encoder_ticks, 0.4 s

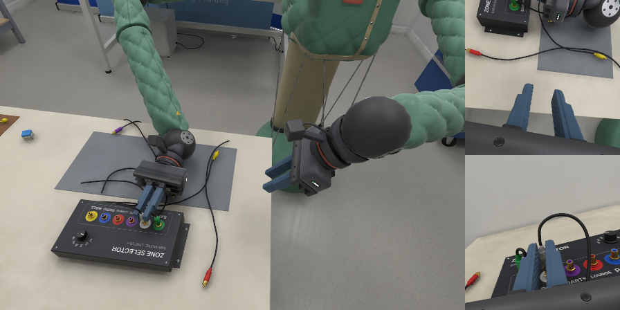R joints 75 78 -104 101 -38 -49 -52, 833 -666 71, 96 -27 2, -27 -96 1, 9. L joints 76 -7 -69 64 -91 75 -41, 805 -405 149, -15 -55 -82, -96 26 0, 26. Torso joints 582. Camera 1092 -519 556, -65 7 -75, 5 100 5
2905,2937,870,3199,1611,1494,1455,9,2912,1973,1258,2772,1018,2905,1583,26,582

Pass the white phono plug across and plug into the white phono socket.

2896,2931,868,3189,1608,1498,1464,0,2912,1970,1258,2766,1019,2906,1580,26,581
